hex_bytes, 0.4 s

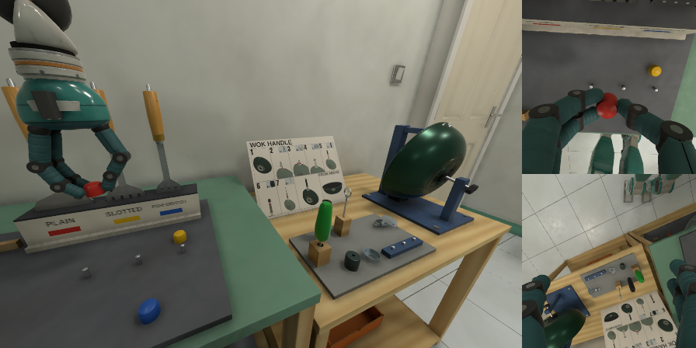R 296 -174 129, 0 100 -1, -100 0 0, 126, tips 0 -75 146, 12 74 147, -12 74 147. L -267 112 257, 0 100 0, 93 0 37, 15, tips 0 16 145, 12 -14 146, -12 -17 147. Base. Camera 281, 0 35 94, 100 0 0

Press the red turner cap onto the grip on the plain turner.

80080080080080080000080080080080080080080080080084E5EB3F3800800800FEE800800800800800800800800800800800800
